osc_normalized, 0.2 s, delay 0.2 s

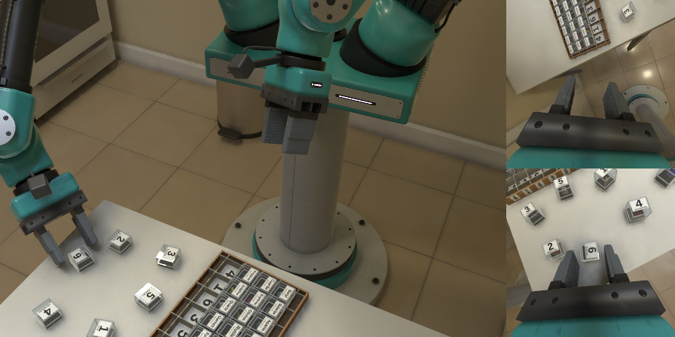R 750 -158 824, 32 67 -67, 91 -42 1, 43. L 571 110 983, 50 2 -87, -57 -74 -35, 48. Camera 1159 309 1488, -68 -29 -67, -39 92 0

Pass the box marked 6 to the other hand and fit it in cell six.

[0.000, 0.000, 0.003, 0.001, -0.005, 0.001, 0.99, 0.000, 0.000, 0.000, 0.000, 0.000, 0.000, -0.02]
